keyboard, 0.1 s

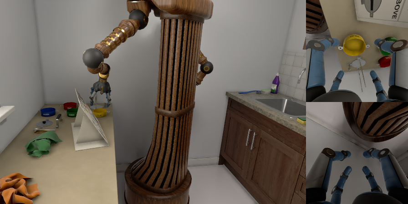R 135 812 1910, -21 97 13, -98 -21 0, 59, tips 0 -40 179, 39 0 178, 0 39 178, -39 0 178. L -398 509 1621, -21 94 27, -55 12 -82, 145, tips 0 82 179, 83 0 179, 0 -83 179, -83 0 179. Base. Camera 1447, 1 30 95, 100 -5 0

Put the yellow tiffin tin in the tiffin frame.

R> f5 L> f5
